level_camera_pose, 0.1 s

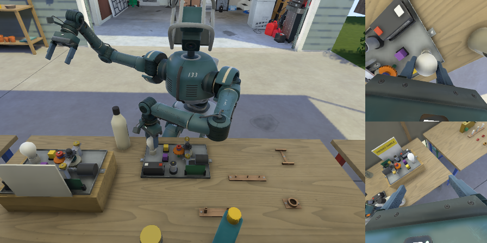R -553 335 878, -29 69 -67, -91 0 41, 110. L -133 665 692, 1 100 -1, -69 1 72, 49. Base. Camera 743, 1 61 79, 100 -2 0
R362584470471569433409500541110 L467666423501600499431501572049 B500500500

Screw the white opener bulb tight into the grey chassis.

R361584470 L466666423500600499474501596046
